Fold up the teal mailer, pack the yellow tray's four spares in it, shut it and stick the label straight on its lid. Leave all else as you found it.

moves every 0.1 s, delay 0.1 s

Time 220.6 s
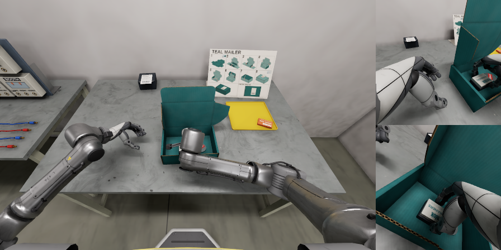C549 R500657352500600500495500600060t512513634i526589636m507588635r489544569e584625296 L447642350557582496494500400060t512487634i525411636m506411635r488411631e375619250 E500549

hold
hold
R501477497
R503455496e497488515
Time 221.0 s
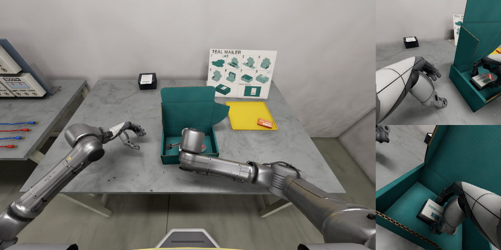C549 R500654352500600500495500600059t512513634i525588636m507588635r489544571e583625297 L447642350557582496494500400060t512487634i525411636m506411635r488411631e375619250 E500549

R510447497500501499500e502485518
R521454497e509486513
R536470499e525489502
R549486500e540492490
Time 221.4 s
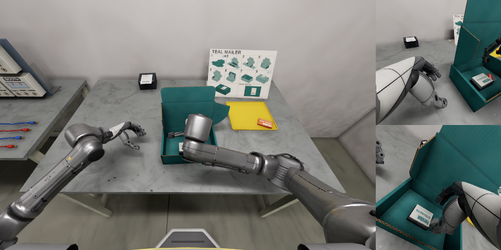C549 R509636351500600501495499600059t512513634i525588636m507588635r489544571e589619301 L447642350557582496494500400060t512487634i525411636m506411635r488411631e376619250 E500549

R556496501e548493482
R556498501e548491479
R555499501e547489476
R555500502e546487474
